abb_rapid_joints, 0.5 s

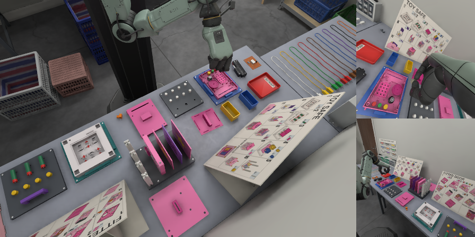R joints -72 0 124 -34 -103 48, 302 363 151, 1 -2 -100, 98 18 0, 0, tips 22 43 129, 25 67 131, 8 54 76, -14 52 68. Torso joints 713. Base. Camera 803 97 770, -44 10 -89, 19 98 1
MoveAbsJ [-72.5,-0.1,124.2,-33.6,-102.8,47.8], vmax, fine, tool0;
g_MoveTo 0.0;
Set_thumb [22.5,42.7,128.6];
Set_index [24.6,67.0,130.9];
Set_middle [8.2,53.7,76.2];
Set_ring [-14.2,51.6,67.6];
Set_torso [713.0];
Set_base [0.0,0.0,0.0];

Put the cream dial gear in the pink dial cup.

MoveAbsJ [-73.0,-4.4,111.7,-32.2,-88.1,57.2], vmax, fine, tool0;
Set_thumb [23.4,49.5,125.5];
Set_index [25.7,60.9,127.6];
Set_middle [8.2,53.5,76.5];
Set_ring [-14.2,51.7,67.6];
